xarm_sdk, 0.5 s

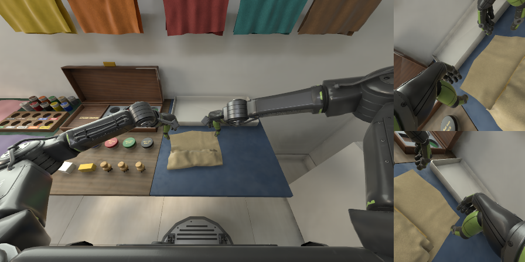R 517 -78 861, 0 0 -100, 94 34 0, 43, tips 15 18 124, 21 76 125, 4 76 125, -12 77 122, -28 79 109. L 503 122 857, 0 1 -100, -94 35 0, 44, tips 15 -17 124, 21 -77 125, 4 -76 125, -12 -78 122, -27 -79 109. Base. Head 0 49. Camera 101 1 1329, 66 0 -75, 0 -100 0
right.set_servo_cartesian([517.4, -78.3, 861.2, 179.8, -0.2, 110.0])
right.set_gripper_position(385)
right.move_thumb(15.0, 17.7, 123.9)
right.move_index(21.0, 76.4, 125.2)
right.move_middle(4.4, 75.9, 125.0)
right.move_ring(-12.5, 76.8, 121.7)
right.move_little(-28.0, 78.8, 109.3)
left.set_servo_cartesian([503.2, 122.1, 856.8, 179.8, 0.3, -110.4])
left.set_gripper_position(393)
left.move_thumb(15.3, -17.0, 124.3)
left.move_index(20.7, -76.6, 125.3)
left.move_middle(4.0, -76.1, 125.2)
left.move_ring(-12.1, -77.5, 121.9)
left.move_little(-27.4, -78.9, 109.2)
base.move(0.0, 0.0, 0.0)
head.move(0.1, 48.7)

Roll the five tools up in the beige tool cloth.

right.set_servo_cartesian([520.0, -75.1, 848.5, 179.5, -0.1, 112.2])
right.move_thumb(15.1, 17.6, 123.9)
right.move_index(21.0, 75.4, 125.2)
right.move_middle(4.4, 76.0, 124.9)
right.move_ring(-12.5, 76.4, 121.7)
right.move_little(-27.9, 79.0, 109.3)
left.set_servo_cartesian([505.9, 119.0, 844.1, 180.2, 0.4, -109.4])
left.set_gripper_position(383)
left.move_thumb(15.3, -18.0, 124.3)
left.move_index(20.7, -76.5, 125.3)
left.move_middle(3.9, -76.6, 125.7)
left.move_ring(-12.1, -77.3, 121.9)
left.move_little(-27.5, -79.8, 109.1)
base.move(0.2, 0.1, 0.0)
